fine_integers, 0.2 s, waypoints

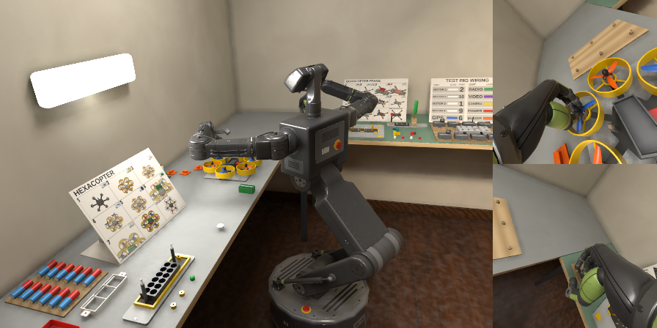R 400 -393 1009, 1 0 -100, 94 -34 1, 11, tips 17 29 106, 18 65 108, 6 44 74, -10 40 66, -21 39 59. L 560 134 883, 4 -5 -100, -58 81 -6, 4, tips 12 -38 124, 24 -59 126, 6 -55 125, -10 -43 56, -22 -42 51. Base. Camera -920 1186 1590, 71 -59 -39, -66 -74 -8
39970,-39337,100891,25702,18016,156,1059,1744,2887,10645,1766,6507,10777,581,4385,7382,-966,3998,6599,-2117,3874,5921,55988,13383,88296,-9599,29674,-857,372,1173,-3808,12355,2416,-5878,12590,607,-5482,12491,-1002,-4329,5576,-2181,-4209,5087,0,0,0

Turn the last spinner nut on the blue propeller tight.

39936,-39330,100908,25704,18020,163,1048,1742,2870,10646,1711,6457,10763,573,4389,7319,-968,3995,6571,-2098,3870,5927,55833,13293,88247,-12982,28365,-883,1022,1171,-3400,12355,2324,-6279,12586,606,-5890,12486,-996,-4290,5574,-2140,-4197,5105,-6,2,1
